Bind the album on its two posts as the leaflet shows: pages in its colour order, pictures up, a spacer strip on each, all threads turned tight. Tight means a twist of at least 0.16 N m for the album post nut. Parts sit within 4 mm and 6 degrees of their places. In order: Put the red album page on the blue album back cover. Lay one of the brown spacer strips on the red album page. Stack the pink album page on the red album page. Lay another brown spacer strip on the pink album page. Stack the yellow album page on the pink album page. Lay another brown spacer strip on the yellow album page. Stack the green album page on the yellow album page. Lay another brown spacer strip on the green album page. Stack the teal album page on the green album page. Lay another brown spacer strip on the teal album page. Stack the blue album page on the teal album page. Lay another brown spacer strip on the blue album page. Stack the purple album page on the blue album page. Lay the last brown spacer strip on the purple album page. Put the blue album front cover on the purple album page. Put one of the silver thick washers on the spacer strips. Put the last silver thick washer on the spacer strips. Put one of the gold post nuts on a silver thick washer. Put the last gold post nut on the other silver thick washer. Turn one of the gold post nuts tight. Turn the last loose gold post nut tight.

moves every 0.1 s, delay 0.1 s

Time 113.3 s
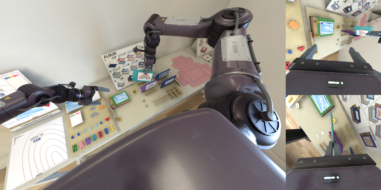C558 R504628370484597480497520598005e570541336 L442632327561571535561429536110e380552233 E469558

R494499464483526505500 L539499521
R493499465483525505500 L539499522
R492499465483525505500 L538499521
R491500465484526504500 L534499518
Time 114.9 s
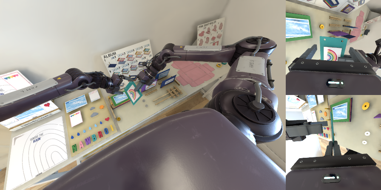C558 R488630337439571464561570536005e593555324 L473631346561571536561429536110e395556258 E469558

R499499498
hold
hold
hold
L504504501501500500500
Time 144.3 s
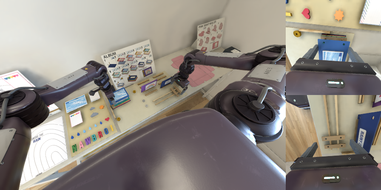C558 R567662364499600500449500586110e605555311 L442660339500600501449499586099e417563274 E469558

hold
R500505499 L499500499
R500513499 L499502499
R500520499 L500504498
R499524499 L500505498
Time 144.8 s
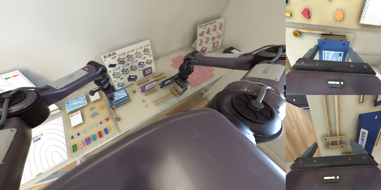C558 R567665364500600500449500586110e604555313 L441661340500600501448499586099e418564274 E469558

R499520499 L500508499
R500514498 L500512499
R500507498 L500514498
R500501498500500500478 L499513497500500500511
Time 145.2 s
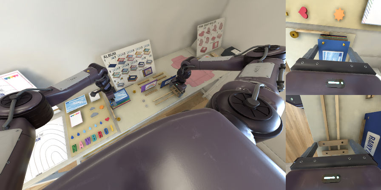C559 R567674364500600500449500586110e601557316 L442665340500600501449500586099e419566274 E469558

L499507498
R500498499 L500502498
hold
hold
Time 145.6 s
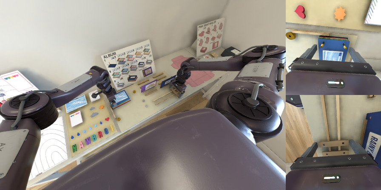C558 R567674364499600500449500586102e601558316 L442669339500600500449500586110e421568275 E469558

hold
R500497498 L499497498
R500490498 L499490498
R499478499 L499481498
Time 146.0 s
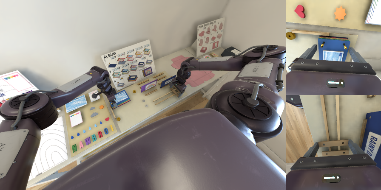C559 R567674364500600500449500586099e601557315 L441668339500600500449500586110e420567274 E469558

R499461499 L497469495503504499500
R495448498 L493460492505509499500
R478450492 L486467488509516498500
R460462487 L483479484513523496500e454482470
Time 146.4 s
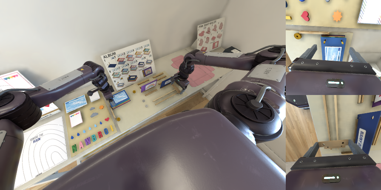C559 R565656364499600500449499586099e606554310 L439654338501600506457495590110e406559268 E469558

R446479484 L480485482514525496500e455487464
R438493483 L481486483514525496500e460492460
R437499482e469499533 L483486483514526496500e465493459
R438499482500499500500e464498533 L483485483514526496500
